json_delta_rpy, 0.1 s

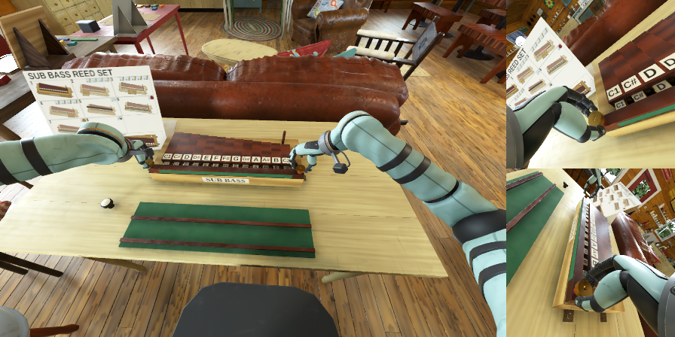R 507 -119 892, -1 0 -100, 48 88 -1, 24, tips 13 17 105, 20 54 105, 5 54 105. L 499 368 894, 0 -1 -100, -93 -37 0, 24, tips 13 -21 104, 20 -58 106, 5 -56 105. Base. Camera 156 5 1331, 61 4 -79, 6 -100 -1

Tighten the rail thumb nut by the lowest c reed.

{"right": {"grip": 0.03, "thumb": {"thumb_x": 2.1, "thumb_y": 12.3, "thumb_z": -7.1}, "index": {"index_x": -1.0, "index_y": -6.3, "index_z": -3.2}, "middle": {"middle_x": 0.0, "middle_y": -5.6, "middle_z": -3.1}}, "left": {"position": {"x": -0.2, "y": -0.4, "z": 0.3}, "grip": 0.07, "thumb": {"thumb_x": 0.9, "thumb_y": -14.2, "thumb_z": -6.4}, "index": {"index_x": -0.8, "index_y": 7.4, "index_z": -2.2}, "middle": {"middle_x": 0.0, "middle_y": 6.5, "middle_z": -2.0}}}
